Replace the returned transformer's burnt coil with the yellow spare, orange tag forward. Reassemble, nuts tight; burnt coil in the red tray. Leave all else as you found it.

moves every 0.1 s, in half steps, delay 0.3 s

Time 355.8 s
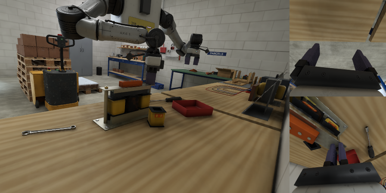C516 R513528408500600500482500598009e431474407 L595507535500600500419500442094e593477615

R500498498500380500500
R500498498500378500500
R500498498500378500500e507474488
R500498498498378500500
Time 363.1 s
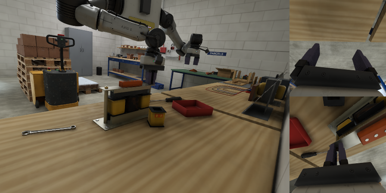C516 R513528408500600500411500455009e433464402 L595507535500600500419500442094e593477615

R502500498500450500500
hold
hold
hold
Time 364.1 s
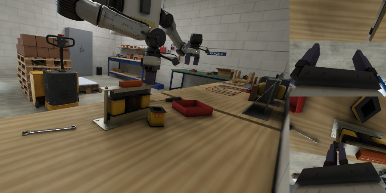C516 R513528408500600500467500406011e435459400 L594507535500600500419500442094e593477615

R500500502500526500500
R500500500500572500500
R498500500500608500500
R498500500500620500500
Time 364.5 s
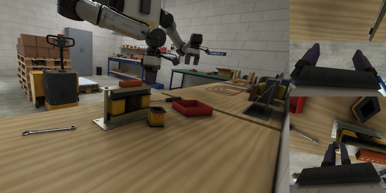C516 R513528408500600500465500406017e435459400 L595507535500600500419500442094e593477615

R500500500498622500500e496516506
R502500500498622500500
R502500500500622500500
R500500500500622500500
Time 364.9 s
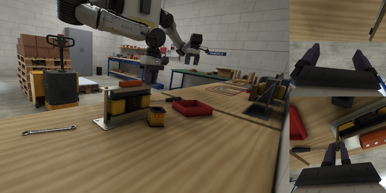C516 R513528408500600500411500455017e433463401 L595507535500600500419500442094e593477615

R500500500500620500500
R500500500500622500500
R500500500500622500500
R500500500500622500500
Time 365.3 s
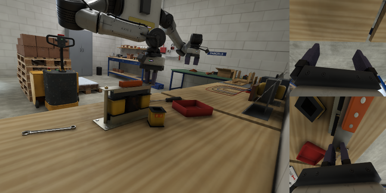C516 R513528408500600500408500540017e432467403 L595507535500600500419500442094e593477615

R500500502500620500500e497522512
R500500500500620500500
R500500500500622500500
R500502500500622500500
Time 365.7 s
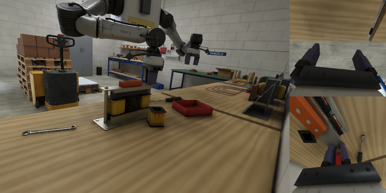C516 R513527408500600500471500596017e432473406 L595507535500600500419500442094e593477615

R500500500500620500500
R500500500500620500500e501524516
R500500500500622500500
R500500500500622500500
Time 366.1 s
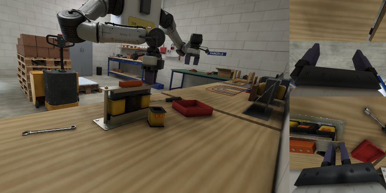C516 R513528408500600500555500584017e431478409 L595507535500600500419500442094e593477615

R500502500500622500500
R500500500500620500500
R500500500500622500500e504532522
R500500500500620500500
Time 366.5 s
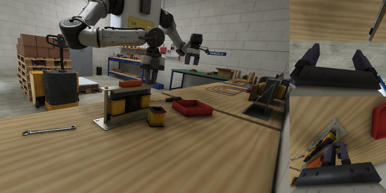C516 R513527408500600500599500512017e431484413 L595507535500600500419500442094e593477615

R500500500500594500483
R500500502500550500500
hold
hold
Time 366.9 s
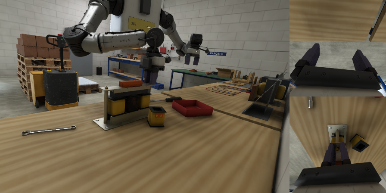C516 R513528408500600500574500433017e432491418 L595507535500600500419500442094e593477615

hold
hold
hold
hold
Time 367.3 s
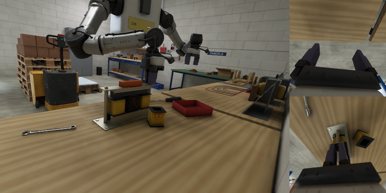C516 R513528408500600500565500424010e433493420 L595507535500600500419500442094e593477615

R500500498500474500500
R500500498500428500500
R500500498500392500500
R500500498500380500500e494460470
R500500498498378500500
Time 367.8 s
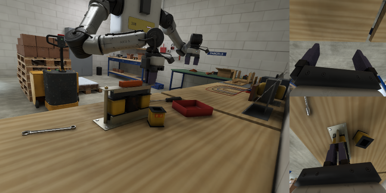C516 R513528408500600500570500428009e432493419 L595507535500600500419500442094e593477615

R500500498498378500500
R500500498500378500500
R502500498500378500500
R502500498500378500500
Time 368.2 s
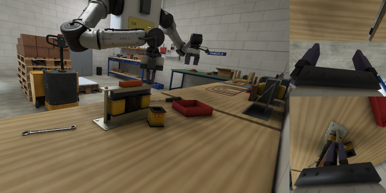C516 R513528408500600500600500501009e431485414 L595507535500600500419500442094e593477615

R502500498498376500500
R502500498498378500500e501466480
R502500498500378500500
R502500498500378500500
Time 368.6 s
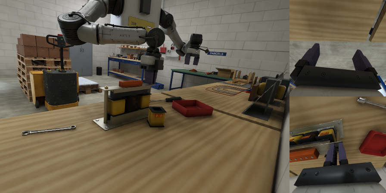C516 R513527408500600500564500577009e431479410 L594507535500600500419500442094e593477615

R502500498500378500500
R502500500500378498500
R502500500500378498500
R502500500500378500500
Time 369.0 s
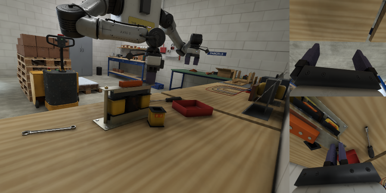C516 R513527408500600500482500598009e431473406 L594507535500600500419500442094e593477615

R502500500500378500500
R502500500500380500500e505472486
R502500500500380498500
R500500500500380498500
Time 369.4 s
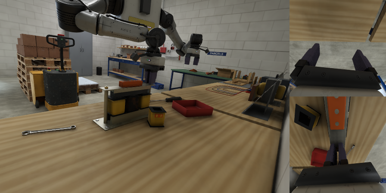C516 R513527408500600500413500549009e432468404 L594507535500600500419500442094e593477615

R500500500500378500500
R500500500500378500500
R500500500500378500500
R500500500500406500500
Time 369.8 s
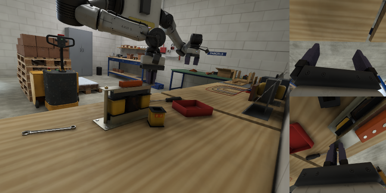C516 R513527408500600500406500465009e433463401 L594507535500600500419500442094e593477615

R500500500500452500500
R500500500500486500500
hold
hold
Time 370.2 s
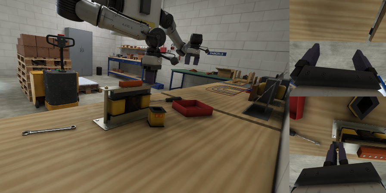C516 R513527408500600500461500408009e434460400 L595507535500600500419500442094e593477615

R500500500500500500510
R500500500500500500508
hold
hold
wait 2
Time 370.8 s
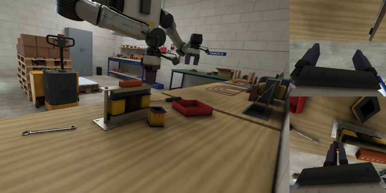C516 R513527408500600500467500406009e434459400 L595507535500600500419500442094e594477615

R500500500500526500500e500498500
R500500500500572500500
R500500500500608500500
R500500500500620500500
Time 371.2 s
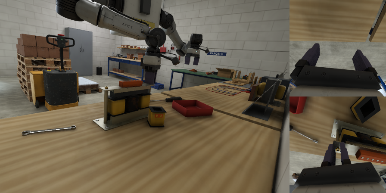C516 R513527408500600500465500406017e434459400 L595507535500600500419500442094e594477615

R500500500500620500500
R500500500500620500500
R500500500500622500500
R500500500500622500500e497518508
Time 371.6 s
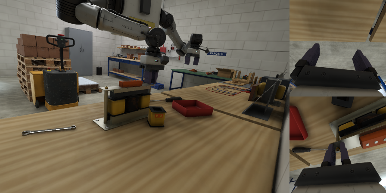C516 R513527408500600500411500455017e433462401 L595507535500600500419500442094e593477615

R500500500500622500500
R500500500500622500500
R500500500500622500500
R500502500500620500500
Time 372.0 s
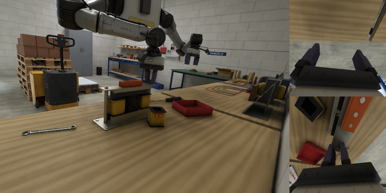C516 R513527408500600500408500540017e432467403 L595507535500600500419500442094e593477615

R502500500500620500500
R502500500500622500500
R500500500500622500500e499522512
R498502500500622500500
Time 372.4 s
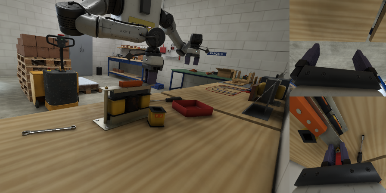C516 R513527408500600500471500596017e431472406 L595507535500600500419500442094e593477615

R500500500500622500500
R500500502500620500500
R500500500500620500500
R500500500500620500500e503528518
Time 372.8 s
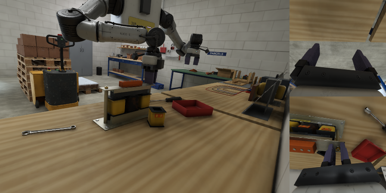C516 R513527408500600500546500589017e431477409 L595507535500600500419500442094e593477615

R500500500500620500500
R500500500500622500500
R500502500500620500500
R500502500500622500500
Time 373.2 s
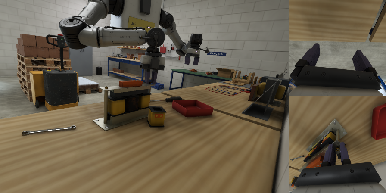C516 R513527408500600500599500511017e431484413 L595507535500600500419500442094e593477615

R502500500500594500483e507524521
R500500500500550500500
hold
hold
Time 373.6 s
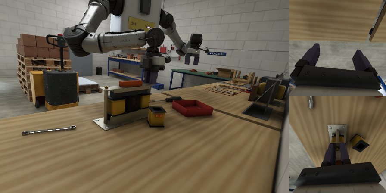C516 R513527408500600500573500432017e432491418 L595507535500600500419500442094e593477615

hold
hold
R500500498500472500500
R500500498500426500500
R500500498500392500500
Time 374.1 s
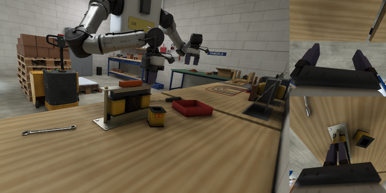C516 R513527408500600500564500424009e433492419 L595507535500600500419500442094e593477615

R500500498500380500500
R500500498500378500500e494462472
R500500498500378500500
R500500498500378500500
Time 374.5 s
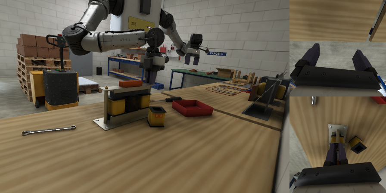C516 R513527408500600500591500459009e432489417 L595507535500600500419500442094e593477615

R502500498500378500500
R502500498500378500500
R502500498500378500500
R502500498498376498500e499466480
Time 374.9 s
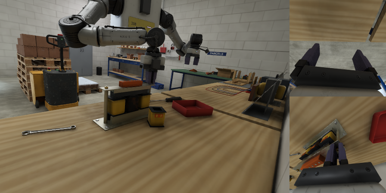C516 R513527408500600500590500543009e431482411 L595507535500600500419500442094e593477615

R502500498500376498500
R502500498500376500500
R502500498500378500500
R502500500498378500500
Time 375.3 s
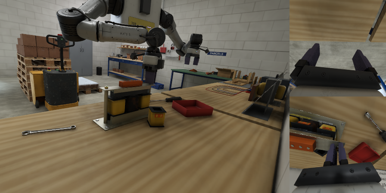C516 R513527408500600500525500597009e431476408 L594507535500600500419500442094e593477615

R502500500498378498500
R502500500500376500500
R502500500500378500500
R502500500500380500500e505468486
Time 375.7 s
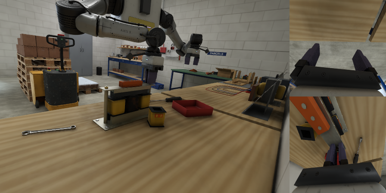C516 R513527408500600500442500582009e432470405 L594507535500600500419500442094e593477615

R502500500500378500500
R500498500500378500500
R500498500500380500500
R500498500500378500500
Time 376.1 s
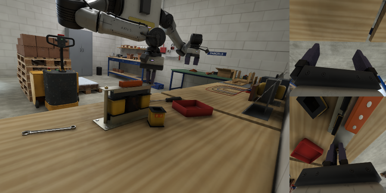C516 R513527408500600500400500508009e433465402 L594507535500600500419500442094e593477615

R500498500500378500500
R500498500500404500500
R500498500500452500500
hold
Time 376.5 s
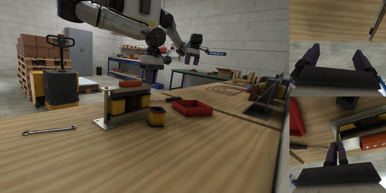C516 R513527408500600500430500428009e434461400 L595507535500600500419500442094e593477615

hold
R500500500500500500510
R500500500500500500508
hold
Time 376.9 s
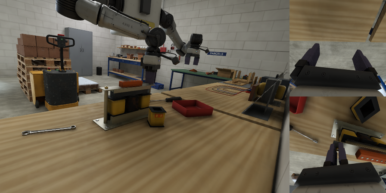C516 R513527408500600500467500406009e434459400 L595507535500600500419500442094e593477615

hold
R500500500500506500500
R500500500500538500500
R500500500500574500500
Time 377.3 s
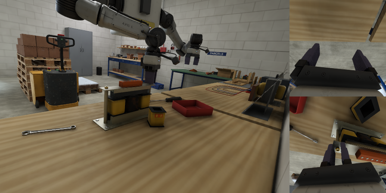C516 R513527408500600500467500406019e434459400 L595507535500600500419500442094e593477615

R500500500500594500500
R500500500500596500500
R500500498500596500500e496510504
R500500500500590500483
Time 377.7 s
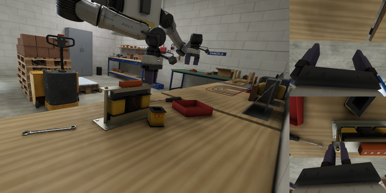C516 R513527408500600500437500423017e434460400 L595507535500600500419500442094e593477615

R500498500500560500500
hold
hold
R500500500500492500500
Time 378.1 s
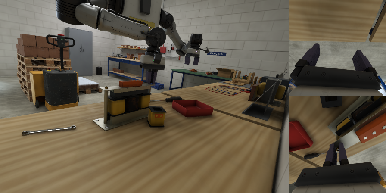C516 R513527408500600500403500477010e433463401 L595507535500600500419500442094e593477615

R500500500500450500500
R500500500500406500500
R500500500500384500500
R500498500500388500500
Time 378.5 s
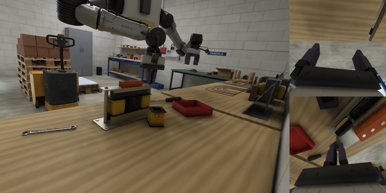C516 R513527408500600500403500476009e433463402 L595507535500600500419500442094e593477615

R500496500500428500500
R500492500500472500500
hold
hold
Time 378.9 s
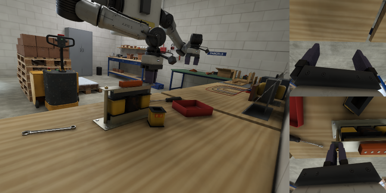C516 R513527408500600500447500415009e434460400 L595507535500600500419500442094e593477615

hold
R500486500
R504474504
R520468526
R537474547500502500500
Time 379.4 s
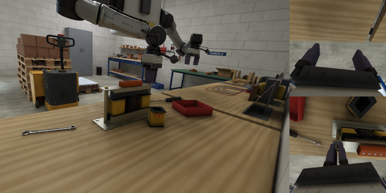C516 R513526408500600500451500413009e434459400 L595507535500600500419500442094e593477615

R544492557500518498500
R538510551498540498500
R528518534497570492500
R519514519495592486500e503528510
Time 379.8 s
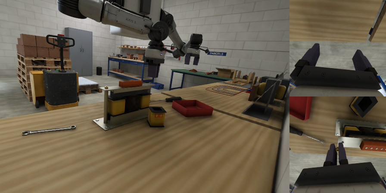C516 R516520413500600500451500413009e437458399 L594507535500600500419500442094e593477615

R511514511495604482500
R512512507498606478500
R512514507500606474500
R510514507502606474500
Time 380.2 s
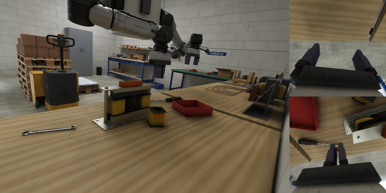C516 R523523420505600496418502443009e442464401 L595507535500600500419500442094e593477615

R508516507506604472500
R510516507510602473500
R508516507516604475500
R508516507520604475500
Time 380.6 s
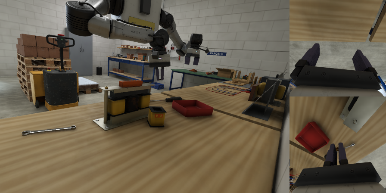C516 R525525422516598488403518516009e439473405 L595507535500600500419500442094e593477615

R506518506522604479500
R504518506525604484500
R504518506527602488500
R502520506529602490500
